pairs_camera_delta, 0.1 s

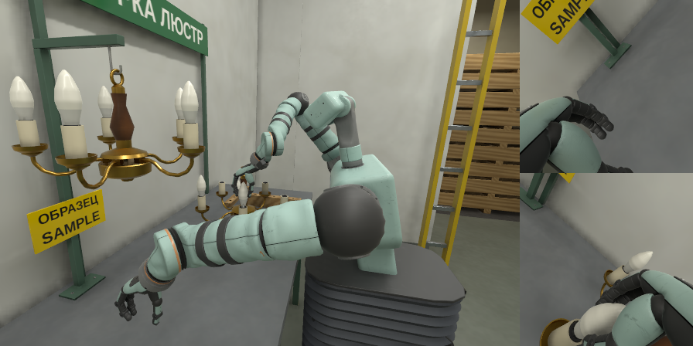R -57 71 894, -2 97 23, -90 -11 42, 29, tips 12 17 104, 20 59 105, 5 59 106. L -237 291 528, -2 97 24, 97 8 -25, 45, tips 12 -10 104, 20 -68 105, 6 -68 105. Base. Camera 498, 2 -97 -24

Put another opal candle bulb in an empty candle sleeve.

R: position x=+1 y=+0 z=+0 rotation rx=+0.3 ry=+15.1 rz=+3.6 grip=+1 thumb thumb_x=+1 thumb_y=-1 thumb_z=+0 index index_x=+0 index_y=+1 index_z=+0 middle middle_x=+0 middle_y=+1 middle_z=+0 | L: position x=+0 y=+0 z=+0 grip=+1 thumb thumb_x=+0 thumb_y=-1 thumb_z=+0 index index_x=+0 index_y=+0 index_z=+0 middle middle_x=+0 middle_y=+0 middle_z=+0 | base forward=+0 left=+0 turn_left=+0.0
